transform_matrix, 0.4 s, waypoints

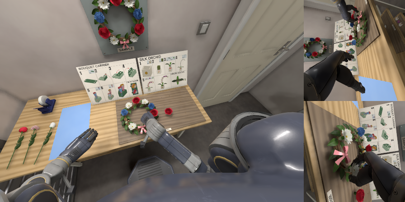R 369 -82 71, 23 -40 -89, 82 58 -5, 25, tips 15 26 124, 24 67 125, 6 65 125, -10 41 61, -21 40 55. L 324 291 135, 64 24 -73, -44 89 -9, 96, tips 15 12 123, 21 -106 124, 4 -106 125, -13 -107 122, -28 -104 102. Base. Head -15 55. Camera 101 -18 708, 55 -15 -82, -26 -97 0
right matrix: -0.531 0.816 0.228 0.369 0.713 0.575 -0.401 -0.082 -0.459 -0.051 -0.887 0.071; gripper: 0.025; thumb: 0.015 0.026 0.124; index: 0.024 0.067 0.125; middle: 0.006 0.065 0.125; ring: -0.010 0.041 0.061; little: -0.021 0.040 0.055
left matrix: -0.626 -0.440 0.644 0.324 -0.381 0.893 0.240 0.291 -0.681 -0.095 -0.727 0.135; gripper: 0.096; thumb: 0.015 0.012 0.123; index: 0.021 -0.106 0.124; middle: 0.004 -0.106 0.125; ring: -0.013 -0.107 0.122; little: -0.028 -0.104 0.102
base: 0.000 0.000 0.000
head: -0.263 0.960

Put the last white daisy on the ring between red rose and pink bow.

right matrix: -0.530 0.817 0.228 0.369 0.713 0.575 -0.402 -0.083 -0.459 -0.051 -0.887 0.068; gripper: 0.010; thumb: 0.015 0.030 0.123; index: 0.024 0.066 0.125; middle: 0.006 0.063 0.124; ring: -0.010 0.041 0.062
left matrix: -0.626 -0.440 0.643 0.324 -0.380 0.893 0.241 0.291 -0.681 -0.094 -0.727 0.135
